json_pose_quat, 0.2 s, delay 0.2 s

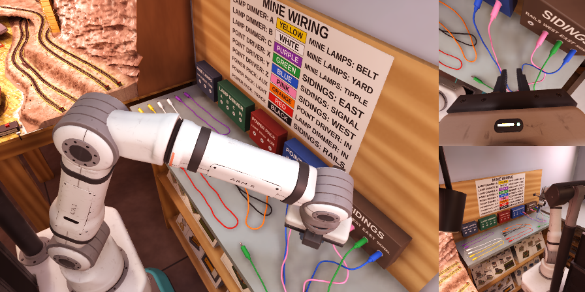R 494 -313 109, 21 15 -97, 56 -83 -1, 21. Camera 150 -527 727, 36 62 -69, 86 -52 -2
{"arm": {"position": [0.494, -0.313, 0.109], "rotation": [0.041, -0.948, -0.291, -0.124], "gripper": 0.021}}

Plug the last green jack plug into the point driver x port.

{"arm": {"position": [0.437, -0.267, 0.098], "rotation": [0.071, -0.850, -0.509, -0.113]}}
